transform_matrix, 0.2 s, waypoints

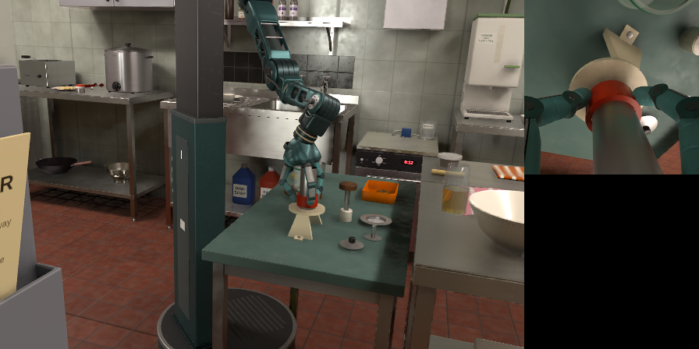R 6 -475 892, 11 -14 -98, 67 -72 17, 48, tips 0 -31 151, 29 16 152, -28 16 152. Base. Camera -675 -1468 1278, 46 85 -26, 88 -47 3
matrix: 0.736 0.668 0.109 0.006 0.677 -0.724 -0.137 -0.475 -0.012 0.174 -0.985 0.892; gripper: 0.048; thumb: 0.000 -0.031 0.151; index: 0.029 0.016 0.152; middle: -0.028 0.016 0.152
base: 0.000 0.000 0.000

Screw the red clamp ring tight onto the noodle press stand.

matrix: 0.968 0.248 0.040 0.008 0.252 -0.952 -0.174 -0.476 -0.005 0.179 -0.984 0.893; gripper: 0.033; thumb: 0.000 0.000 0.135; index: -0.012 -0.007 0.124; middle: 0.012 -0.007 0.124
